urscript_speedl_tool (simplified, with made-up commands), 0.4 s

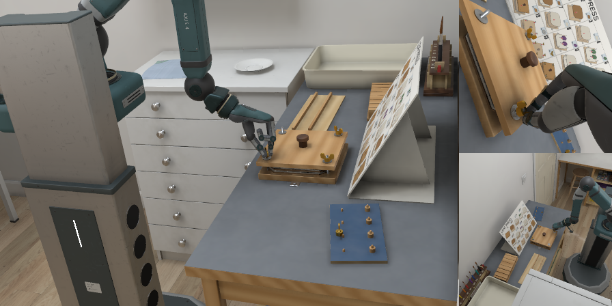R 17 634 1280, 17 94 -31, 98 -15 10, 0, tips 15 41 124, 17 55 126, 6 45 63. Base. Camera 711, -5 44 90, 99 12 0

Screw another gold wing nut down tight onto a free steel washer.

speedl(in_tool([0.014, -0.003, -0.003, 0.22, 0.34, 0.34]), a=5)
rq_move(216)
set_thumb([-0.003, -0.058, 0.001])
set_index([-0.005, 0.057, 0.001])
set_middle([0.000, -0.001, 0.009])
set_base([0.000, 0.000, 0.000])
